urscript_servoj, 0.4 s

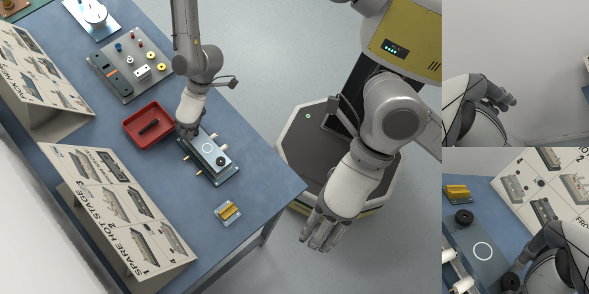R joints 86 95 -120 117 -140 25 -108, 485 -442 77, 0 0 -100, 100 4 0, 10, tips 16 32 134, 18 69 136, 7 47 78, -11 44 69. L joints 96 25 -47 90 59 -109 73, 673 -55 492, 0 0 -100, -100 0 0, 104, tips 9 10 133, 25 -112 135, 7 -113 135, -11 -113 131. Torso joints 740. Camera 968 -124 1280, -36 -17 -92, -48 88 3
servoj([1.4990, 1.6628, -2.0891, 2.0348, -2.4507, 0.4336, -1.8784]) # right
rq_move(231) # right
set_thumb([0.016, 0.032, 0.134]) # right
set_index([0.018, 0.069, 0.136]) # right
set_middle([0.007, 0.047, 0.078]) # right
set_ring([-0.011, 0.044, 0.069]) # right
servoj([1.6673, 0.4279, -0.8288, 1.5760, 1.0231, -1.9101, 1.2691]) # left
rq_move(0) # left
set_thumb([0.009, 0.010, 0.133]) # left
set_index([0.025, -0.112, 0.135]) # left
set_middle([0.007, -0.113, 0.135]) # left
set_ring([-0.011, -0.113, 0.131]) # left
set_torso([0.740])

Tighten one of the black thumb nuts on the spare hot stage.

servoj([1.4049, 1.6300, -1.9453, 2.1135, -2.5235, 0.7324, -1.5417]) # right
rq_move(255) # right
set_thumb([0.019, 0.059, 0.125]) # right
set_index([0.022, 0.041, 0.125]) # right
set_middle([0.007, 0.047, 0.073]) # right
set_ring([-0.011, 0.045, 0.064]) # right
